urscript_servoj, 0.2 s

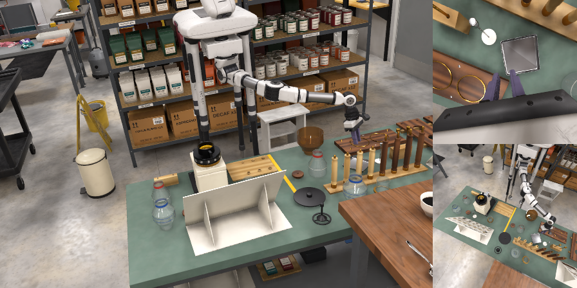R joints -20 86 -98 50 -97 70 -143, 764 508 110, 20 14 -97, 57 -82 0, 22. Torso joints 690. Base. Camera 2299 -463 1117, -87 14 -48, 23 97 -12
servoj([-0.3450, 1.4969, -1.7042, 0.8786, -1.6959, 1.2243, -2.4881])
rq_move(203)
set_torso([0.690])
set_base([0.000, 0.000, 0.0000])

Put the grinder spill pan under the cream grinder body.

servoj([-0.3839, 1.4295, -1.7265, 0.7964, -1.7145, 1.1573, -2.5154])
set_base([0.000, 0.000, -0.0001])
